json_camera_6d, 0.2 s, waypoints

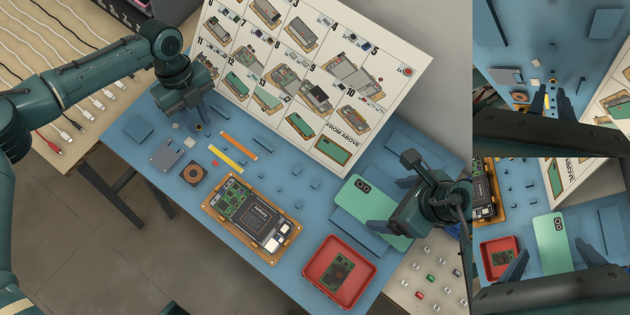R 280 86 807, -27 12 96, 63 -73 27, 90. L -78 -72 909, 25 62 74, 79 -57 22, 22. Base. Camera 861, 1 -34 -94
{"right": {"position": [0.280, 0.086, 0.807], "rotation": [-0.728, -0.675, -0.123, 0.631, -0.729, 0.266], "gripper": 0.090}, "left": {"position": [-0.078, -0.072, 0.909], "rotation": [-0.557, -0.533, 0.637, 0.792, -0.571, 0.215], "gripper": 0.022}, "base": [0.000, 0.000, 0.000]}

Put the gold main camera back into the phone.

{"right": {"position": [0.280, 0.086, 0.807], "rotation": [-0.728, -0.675, -0.123, 0.631, -0.729, 0.266], "gripper": 0.090}, "left": {"position": [-0.077, -0.069, 0.918], "rotation": [-0.537, -0.538, 0.650, 0.806, -0.554, 0.208], "gripper": 0.019}, "base": [0.000, 0.000, 0.000]}
